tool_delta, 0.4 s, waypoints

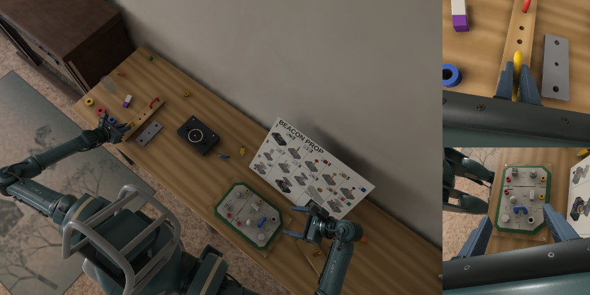R 227 1089 190, -65 71 27, 38 -1 92, 76. L -442 1275 644, 48 64 59, 78 -1 -63, 11. Base. Camera 1324, -1 92 39, 100 1 0

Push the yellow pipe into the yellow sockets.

R500500500500500500500 L541523468492500507490 B500500500
